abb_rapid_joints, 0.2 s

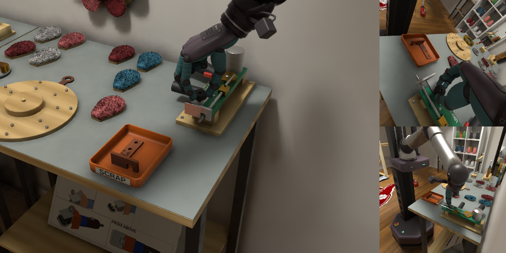R joints 4 71 -27 47 -139 -102 22, 598 -81 81, 0 0 -100, -68 73 0, 18, tips 15 30 125, 24 62 125, 6 64 125, -10 43 56, -22 42 51. Torso joints 713. Base. Camera 24 -483 519, 64 48 -60, 62 -79 4
MoveAbsJ [3.6,70.6,-26.5,46.6,-139.1,-101.6,21.6], vmax, fine, tool0;
g_MoveTo 17.7;
Set_thumb [15.0,30.0,124.5];
Set_index [24.2,61.8,125.2];
Set_middle [5.7,63.7,125.3];
Set_ring [-10.0,42.8,55.6];
Set_little [-21.7,41.6,50.9];
Set_torso [713.1];
Set_base [0.0,0.0,0.0];

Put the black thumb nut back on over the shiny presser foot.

MoveAbsJ [5.0,63.4,-27.0,62.8,-124.2,-86.5,41.3], vmax, fine, tool0;
g_MoveTo 2.6;
Set_thumb [16.2,48.2,119.3];
Set_index [22.9,54.7,123.1];
Set_middle [5.4,54.3,121.6];
Set_ring [-10.1,43.1,55.4];
Set_little [-21.3,41.6,50.9];
Set_base [-0.1,0.1,0.0];
